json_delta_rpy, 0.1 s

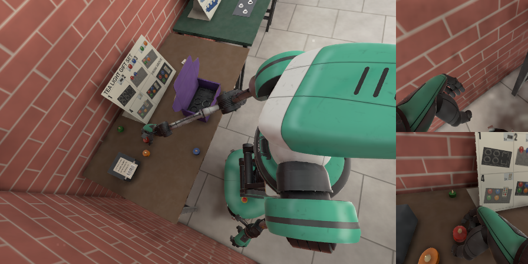R 673 -150 842, 45 36 -82, 63 -77 0, 36, tips 15 11 124, 16 82 125, 6 43 74, -10 40 66, -22 39 60. L 165 334 538, 21 -14 -97, -51 -86 1, 46, tips 15 -16 125, 21 -77 125, 4 -77 125, -12 -78 122, -27 -79 109. Base. Camera 218 184 1784, 15 -37 -92, -99 -5 -14

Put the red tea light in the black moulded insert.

{"right": {"position": {"x": 0.1, "y": 0.1, "z": -1.7}}}
